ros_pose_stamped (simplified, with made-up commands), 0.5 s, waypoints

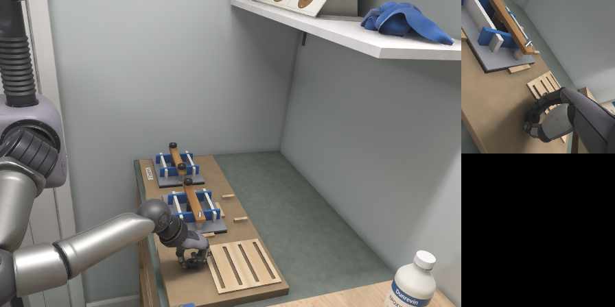R 409 -279 38, 0 0 -100, 98 18 0, 21, tips 12 22 104, 20 55 105, 5 55 105, -8 34 53. Base. Camera 236 -925 679, 31 84 -45, 95 -31 9
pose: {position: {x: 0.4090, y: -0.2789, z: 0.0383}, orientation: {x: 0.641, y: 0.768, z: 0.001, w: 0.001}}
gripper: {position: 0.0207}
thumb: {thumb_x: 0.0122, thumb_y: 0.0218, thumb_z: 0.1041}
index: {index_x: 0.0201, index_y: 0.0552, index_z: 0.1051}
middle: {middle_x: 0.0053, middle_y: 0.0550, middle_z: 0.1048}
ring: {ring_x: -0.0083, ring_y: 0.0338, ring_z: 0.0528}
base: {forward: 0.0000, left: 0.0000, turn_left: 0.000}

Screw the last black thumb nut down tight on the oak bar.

pose: {position: {x: 0.4091, y: -0.2789, z: 0.0385}, orientation: {x: 0.641, y: 0.768, z: 0.001, w: 0.002}}
gripper: {position: 0.0059}
thumb: {thumb_x: 0.0134, thumb_y: 0.0361, thumb_z: 0.0999}
index: {index_x: 0.0190, index_y: 0.0465, index_z: 0.1024}
middle: {middle_x: 0.0045, middle_y: 0.0484, middle_z: 0.1023}
ring: {ring_x: -0.0083, ring_y: 0.0338, ring_z: 0.0496}
base: {forward: 0.0001, left: 0.0000, turn_left: 0.000}
